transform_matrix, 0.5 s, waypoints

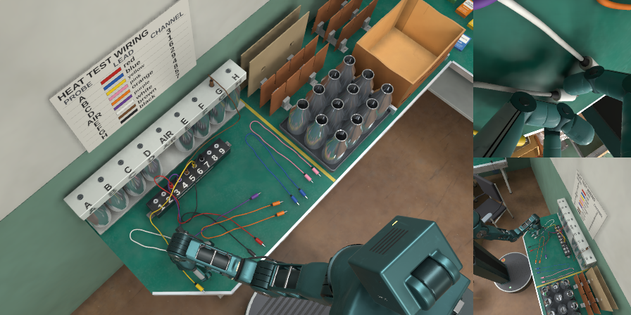R 417 112 -2, -47 -28 -84, -72 -42 55, 31, tips 0 29 105, 18 11 137, -19 11 136. Base. Camera 190 252 1505, 24 -30 -92, -77 -64 1
matrix: 0.507 -0.720 -0.473 0.417 -0.862 -0.424 -0.278 0.112 0.000 0.549 -0.836 -0.002; gripper: 0.031; thumb: 0.000 0.029 0.105; index: 0.018 0.011 0.137; middle: -0.019 0.011 0.136
base: 0.000 0.000 0.000

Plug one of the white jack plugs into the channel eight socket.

matrix: 0.507 -0.722 -0.470 0.418 -0.862 -0.425 -0.277 0.112 0.000 0.546 -0.838 -0.003; gripper: 0.020; thumb: 0.000 0.029 0.106; index: 0.008 0.005 0.134; middle: -0.009 0.005 0.134
